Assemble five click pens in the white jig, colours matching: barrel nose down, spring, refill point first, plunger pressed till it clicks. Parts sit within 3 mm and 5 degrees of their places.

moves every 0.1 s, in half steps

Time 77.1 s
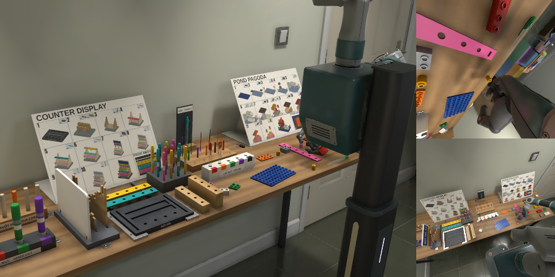C522 R602679676431533435566566464010t517529607i518565607m506543574r490540566l479539560e673597677

R556510514489532449500
R556510514488532448500
R559512515490534448500
R559512515490534448500
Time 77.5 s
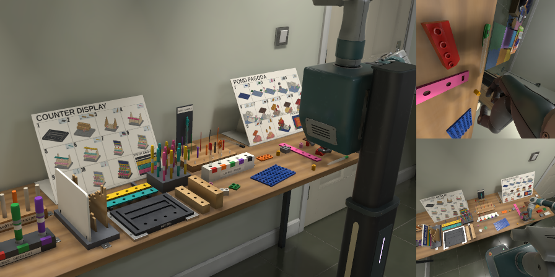C522 R615683680434555449574534442010t517529607i518565607m506543574r490540566l479539560e676596676

R562514515490532448500
R563518517490532448500
R569522518492528454500
R574526519496520466500
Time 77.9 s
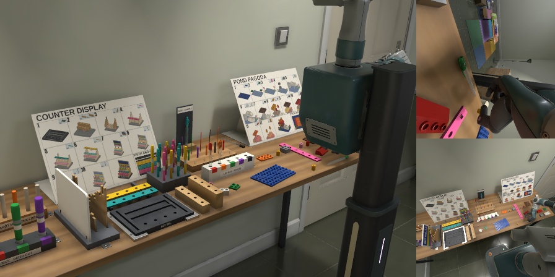C522 R630688685447574458566505425010t517529607i518565607m506543574r490540566l479539560e676597675

R566528514498512480500
R549528510
R526522506
R508510501502500499500
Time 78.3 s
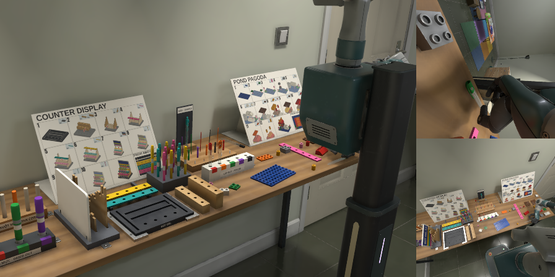C522 R639693688450576459564500423010t517529607i518565607m506543574r490540566l479539560e676599675

hold
hold
hold
R498500494
R497502492
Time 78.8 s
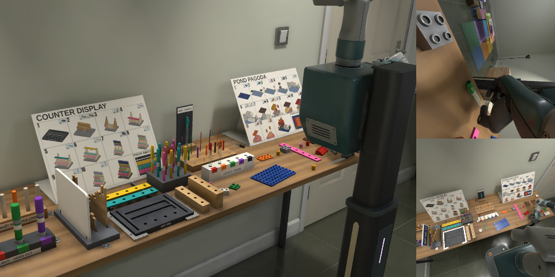C522 R639693687451577459564500423010t517529607i518565607m506543574r490540566l479539560e676599675

R498506490
R498508490
R497508492
R498508497
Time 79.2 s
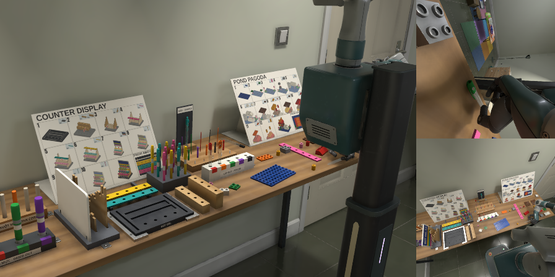C522 R638695686451577459564500423010t517529607i518565607m506543574r490540566l479539560e676599676

R500510497
R500510497e496514501
R499508496e499516498
R502508496
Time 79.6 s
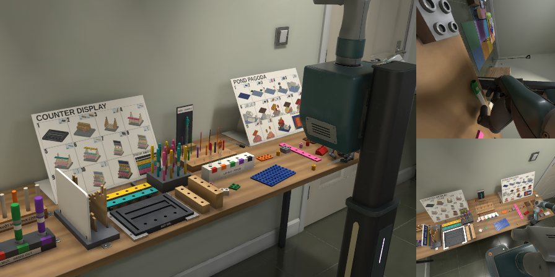C522 R638698686451577459564500423010t517529607i518565607m506543574r490540566l479539560e675601676

R500508497
R499508498
R499510498
R500498497
